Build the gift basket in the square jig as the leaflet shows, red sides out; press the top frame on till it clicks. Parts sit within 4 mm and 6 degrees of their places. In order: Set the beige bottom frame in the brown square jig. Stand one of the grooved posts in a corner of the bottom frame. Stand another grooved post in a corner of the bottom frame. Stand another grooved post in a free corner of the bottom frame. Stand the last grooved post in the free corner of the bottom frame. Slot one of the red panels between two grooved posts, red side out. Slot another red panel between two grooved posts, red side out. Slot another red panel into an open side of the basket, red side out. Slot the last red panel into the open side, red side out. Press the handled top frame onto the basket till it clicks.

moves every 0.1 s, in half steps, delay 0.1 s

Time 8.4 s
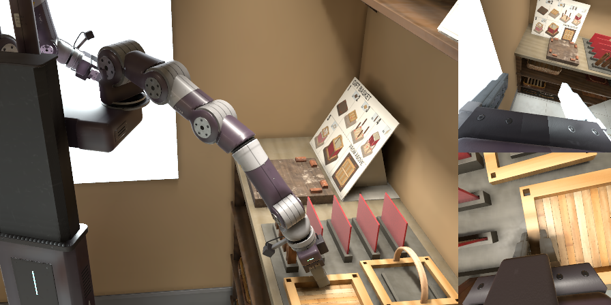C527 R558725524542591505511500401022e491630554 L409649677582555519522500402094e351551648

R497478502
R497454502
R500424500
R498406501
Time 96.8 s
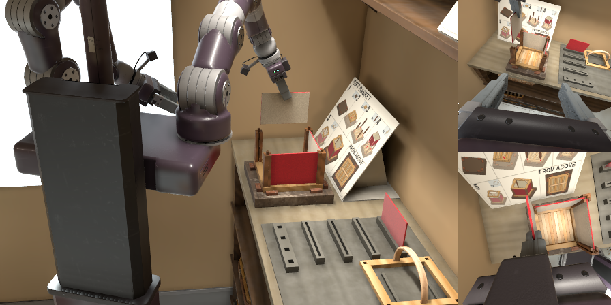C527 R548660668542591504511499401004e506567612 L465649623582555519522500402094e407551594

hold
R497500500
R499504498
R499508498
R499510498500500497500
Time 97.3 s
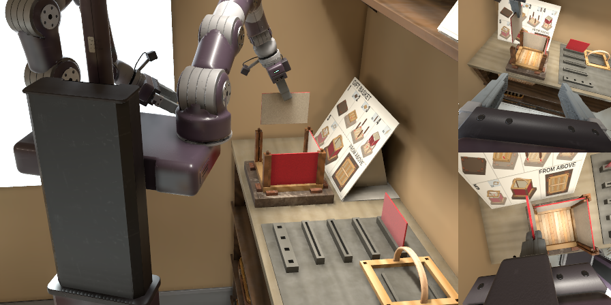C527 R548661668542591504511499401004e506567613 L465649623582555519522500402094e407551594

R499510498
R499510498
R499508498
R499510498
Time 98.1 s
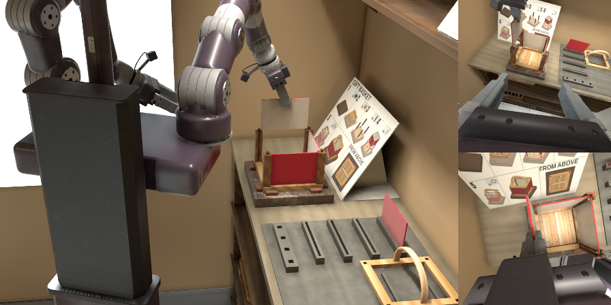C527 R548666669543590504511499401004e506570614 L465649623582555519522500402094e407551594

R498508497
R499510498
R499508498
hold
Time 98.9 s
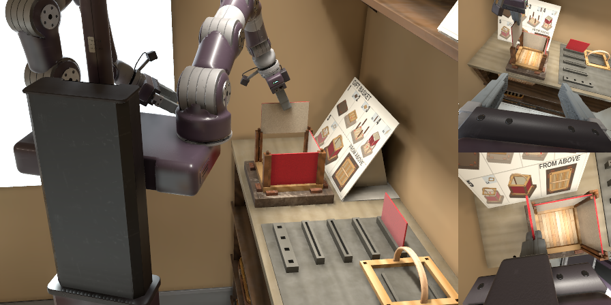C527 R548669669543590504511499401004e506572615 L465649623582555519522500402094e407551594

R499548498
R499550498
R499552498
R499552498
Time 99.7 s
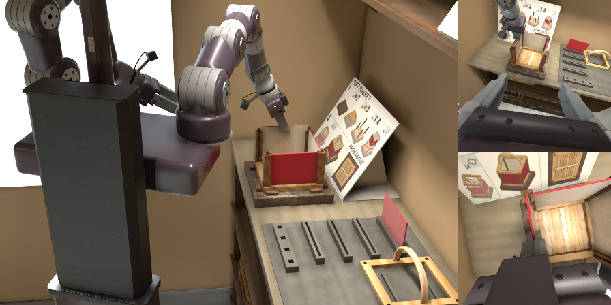C527 R548690668543590504511499401004e508587620 L465649623582555519522500402094e407551594

R499518498
hold
hold
R498502497
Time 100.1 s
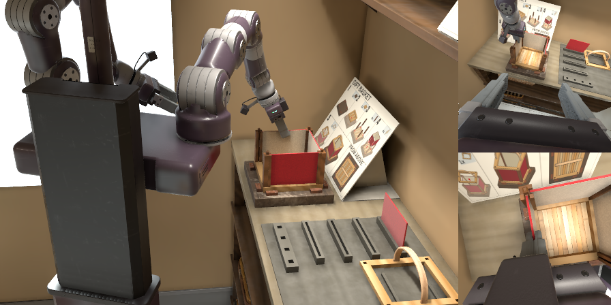C527 R548693668543590504511499401004e508590621 L465649623582555519522500402094e407551594

R499498498
hold
hold
hold
R499498498500500500522
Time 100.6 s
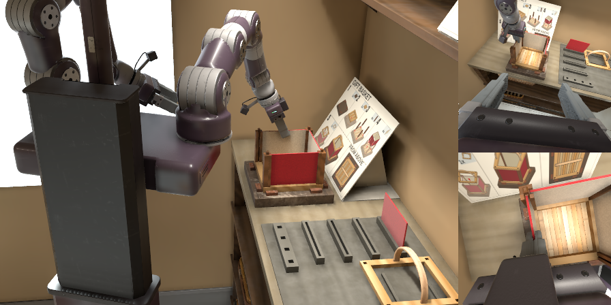C527 R548693669543590504511499401004e508590621 L465649623582555519522500402094e407551594

hold
hold
hold
hold
R489480495
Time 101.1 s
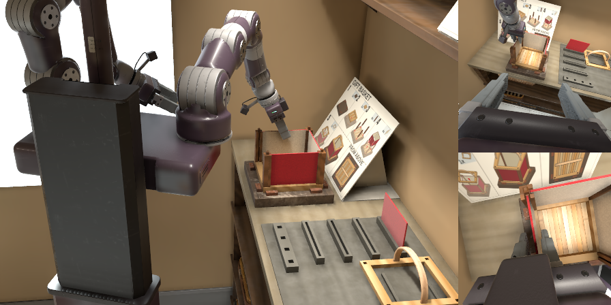C527 R548694669543590504511499401026e508590621 L465649623582555519522500402094e407551594

R480456490501498502500
R495444469501488502500
R521446443501476502500
R545456426498468501500
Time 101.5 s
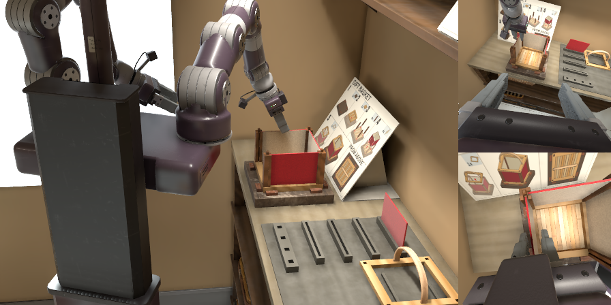C527 R547686665542591507517500401026e507582619 L464649624582555518522500402094e407551594

R558468417498464501500
R565482412498462501500
R564492410498460504500
R562498411497460502500
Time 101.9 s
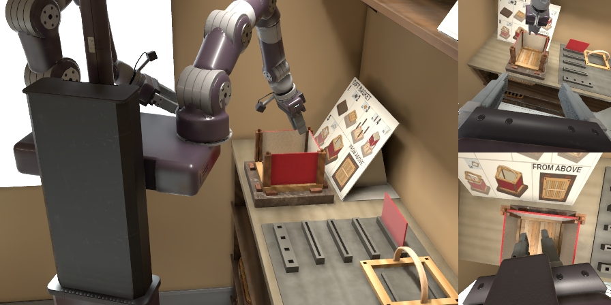C527 R559680648537591517543500410026e517569607 L465649623582555518522500402094e407551595

R562502411497460502500
R559508411498462501500
R561512410498462501500
R561514410497462500500
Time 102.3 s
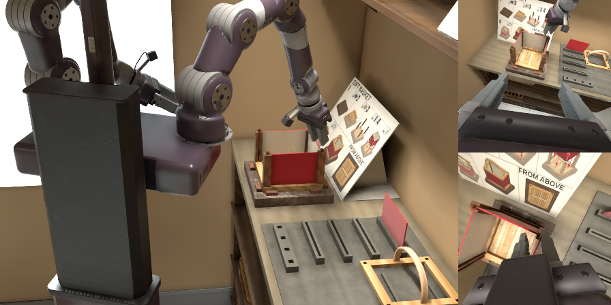C527 R573682628528592527569500428026e531568588 L465649623582555518522500402094e407551595

R561516410496460501500
R560518413496462501500
R560518413497462500500e563520443 Le499500498
R559520414497462500500
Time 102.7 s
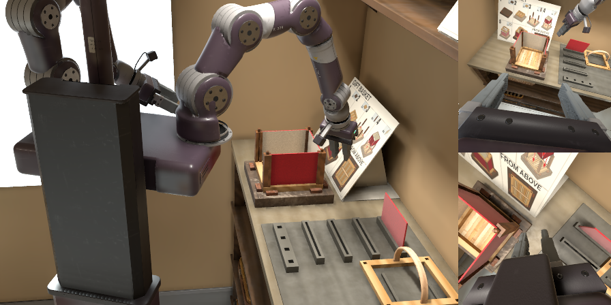C527 R584685611520593531585500447026e539571578 L465649623582555519522500402094e407551595

R560518413497462500500
R560518413496462501500
R560518413497462500500
R559520411497462500500
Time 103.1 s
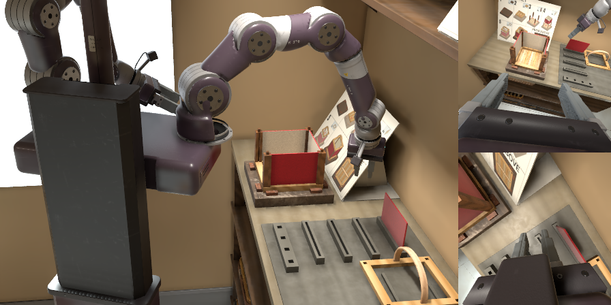C527 R597689593509594534596500474026e552577566 L465649623582555519522500402094e407551594

R558518412497462500500
R556518416496464498500
R550518422496468498500
R539512440497474500500
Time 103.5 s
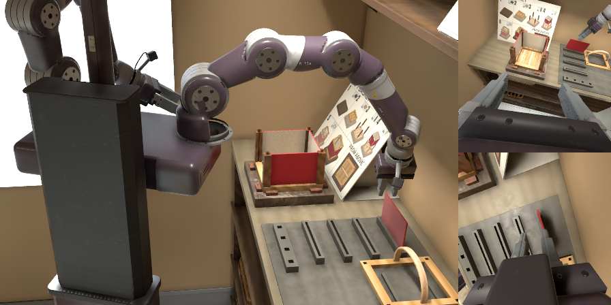C527 R609694575500594534600500500026e560588554 L465649623582555519522500402094e407551594

R525506463497484500500
R512502482499492498500
hold
hold
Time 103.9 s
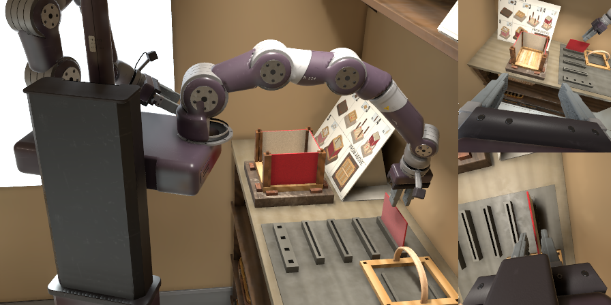C527 R614696568496594533599500511026e563596548 L465649623582555519522500402094e407551595

hold
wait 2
R498498501
R497498502
hold
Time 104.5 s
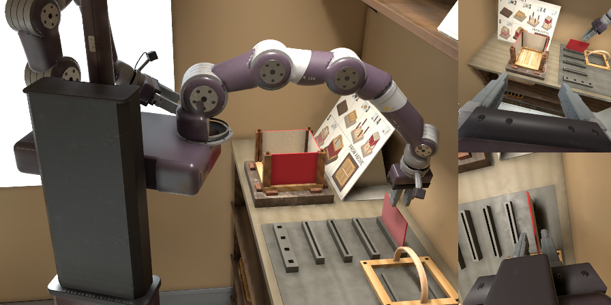C527 R614696568496594533599500511026e563596548 L465649623582555519522500402094e407551594

hold
hold
R497520507
R495542513
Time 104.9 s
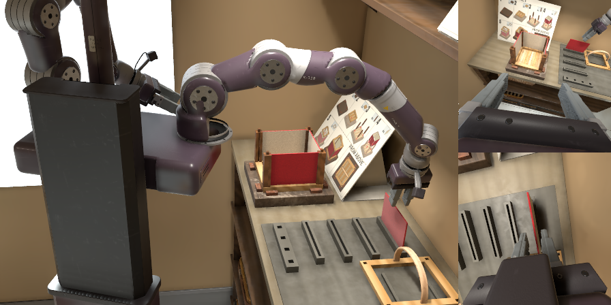C527 R614696568496594533599500511026e563596549 L465649623582555519522500402094e407551594

R494548516
R498538514499500498500
R496522508
hold
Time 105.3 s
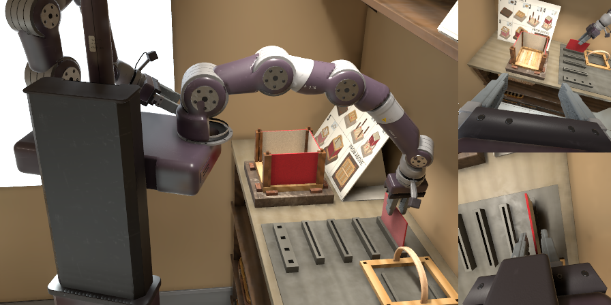C527 R614705571496595532599500511026e564604550 L465649623582555519522500402094e407551594

R497498500
R499496498500500500474
hold
R497498500
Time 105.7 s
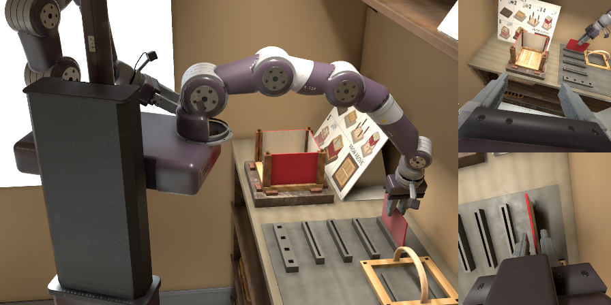C527 R613706571496595532599500511009e564605551 L465649623582555519522500402094e407551595

hold
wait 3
R497480500
R497458500
R496434501
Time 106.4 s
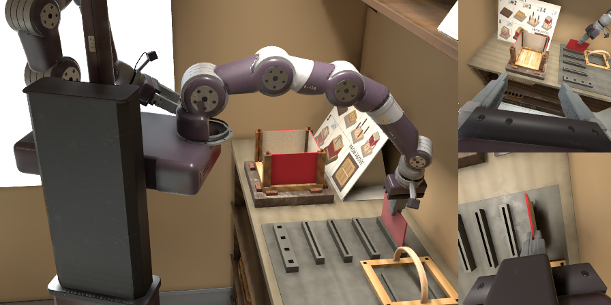C527 R613703571496595532599500511003e563601551 L465649623582555519522500402094e407551594

R488422504
R460426516
R429442531
R410454539
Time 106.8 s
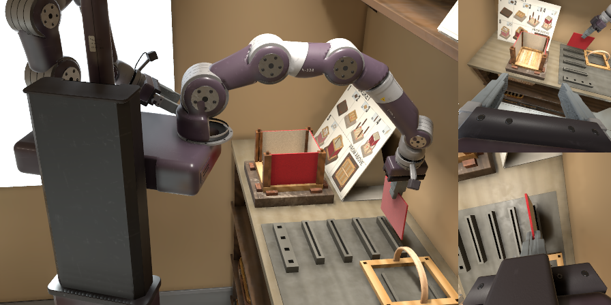C527 R610691573497595532599500511003e561589552 L465649623582555519522500402094e407551595

R404460541
R404460544
R405460546
R407458549
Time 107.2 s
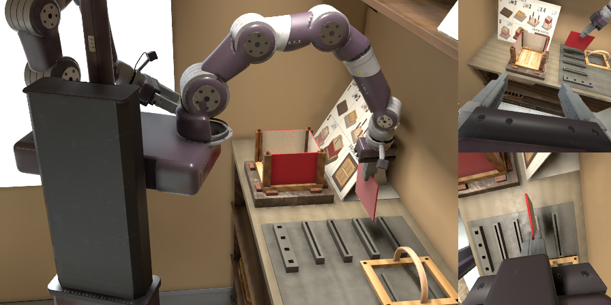C527 R590681583497595532599499511003e549569559 L465649623582555519522500402094e407551594

R410456552
R412456556
R416454558
R417452559
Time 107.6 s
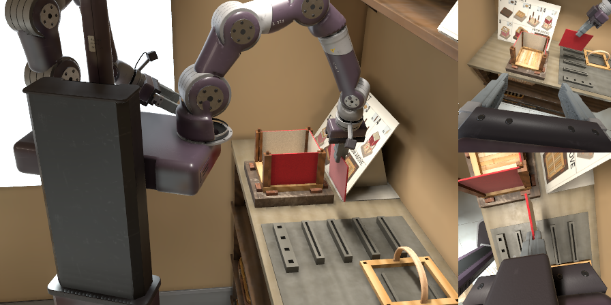C527 R572673594497595532599499511003e536557565 L465649623582555519522500402094e407551594

R418452561
R419452563
R420450564
R420452567
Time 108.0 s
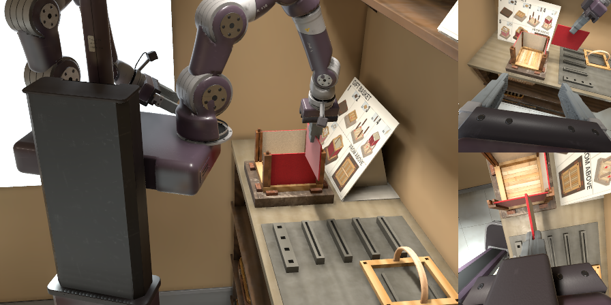C527 R558664605497595532599499511003e526551569 L465649623582555519522500402094e407551594

R422456570
R422462573
R425468578
R432482583
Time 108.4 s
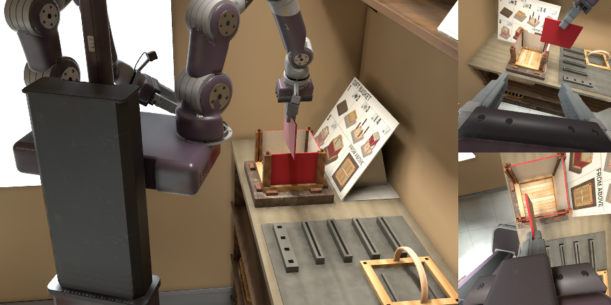C527 R542656620497595531599499511003e514544574 L465649623582555519522500402094e407551594

R441498589
R452516588
R464530580
R477528561
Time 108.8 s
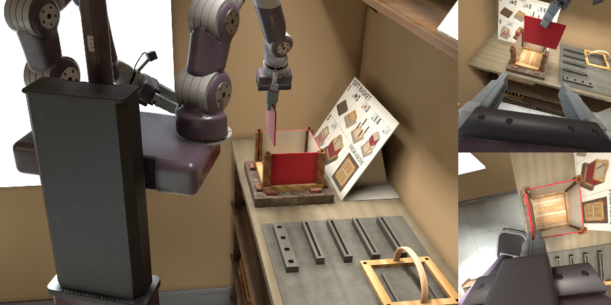C527 R530656639497595531599500511003e509547587 L465649623582555519522500402094e407551594

R487518541
R492506520
hold
hold
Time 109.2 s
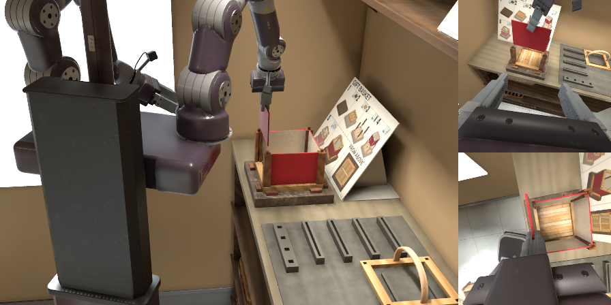C527 R527660647497595531599500511003e509550591 L465649624582555519522500402094e407551594

hold
hold
hold
hold
